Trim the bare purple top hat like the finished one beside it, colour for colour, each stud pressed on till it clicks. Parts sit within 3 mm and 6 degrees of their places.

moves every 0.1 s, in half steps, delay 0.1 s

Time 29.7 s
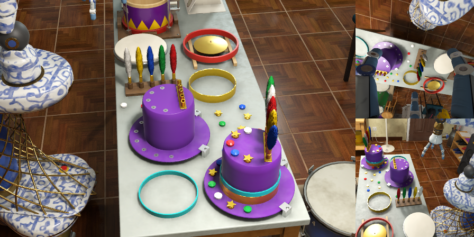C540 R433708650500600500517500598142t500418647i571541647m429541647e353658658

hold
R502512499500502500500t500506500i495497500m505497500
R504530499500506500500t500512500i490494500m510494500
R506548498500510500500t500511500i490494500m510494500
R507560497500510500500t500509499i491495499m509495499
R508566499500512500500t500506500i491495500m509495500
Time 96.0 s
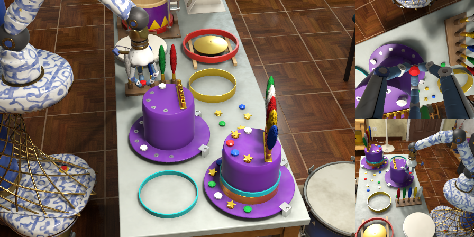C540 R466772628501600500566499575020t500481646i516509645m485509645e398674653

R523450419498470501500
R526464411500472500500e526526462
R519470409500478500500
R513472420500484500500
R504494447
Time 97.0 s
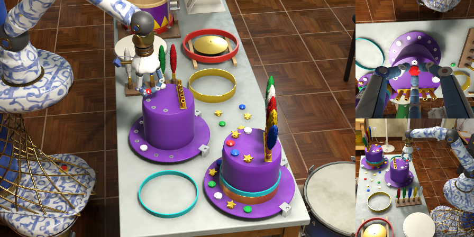C540 R472762600500600500543500590020t500481646i516509645m485509645e403680639

hold
R500500500
R498502501t500508497i491495496m509494496
R500510500500504500500t500509496i490495495m509493495
R499520498500508500500i489495495m510493495
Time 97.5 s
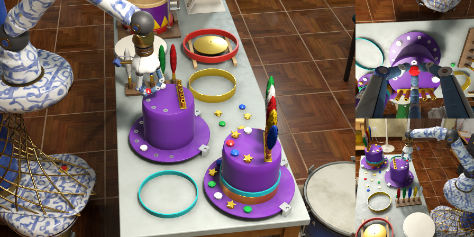C540 R472762600500600500544500590020t500481646i516509645m485509645e403680639

R499524498500508500500
R500522500500506500500
R502518499
R500516500t500506497i492496496m508495496
Rt500502499i497499499m503498499
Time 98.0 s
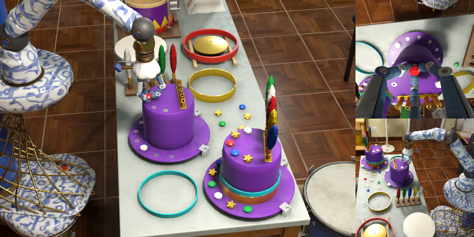C540 R472767600500600500548500588020t500482646i515509645m485509645e405682639

R500502500t500499500i501500500m499500500
Rt500499500i501501500m499501500
Rt500498500i502501500m498501500
hold
hold
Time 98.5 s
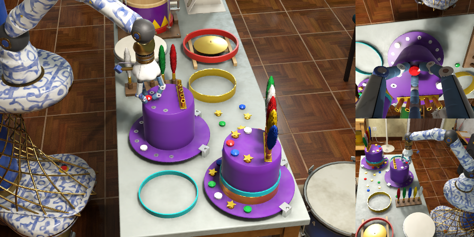C540 R472768600500600500548500588025t500479646i517510645m483510646e405682639

Rt500499500i501501500m499501500
R500498500t500501501i500500501m501500501
R500486500t500503501i498499501m503499501
R500474500t500506501i495497501m505497501
R500476500t500505500i497498500
R501484502t500505500i496498500m505497500
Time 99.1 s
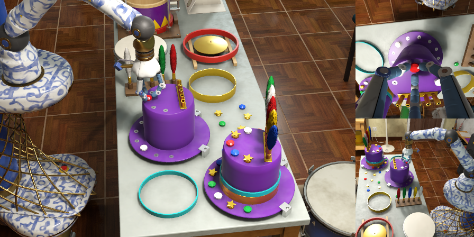C540 R472765600500600500548500588020t500482647i516509647m485509647e404681639

Rt500505500i496498500
Ri496498500m503498500
Rt500503499i496498499m505497498
Rt500502500i498499500m502499500
Rt500505500i496498500m505497500
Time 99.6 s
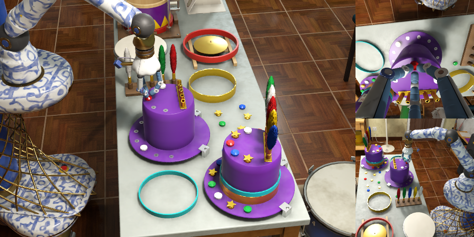C540 R472764600500600500548500588009t500488647i511507646m490506647e404681639

hold
Rt500505500i496497500m504497500
Rt500504500i496497500m504498500
R500502500i495497500
R500510500t500505497i495497497m506496496
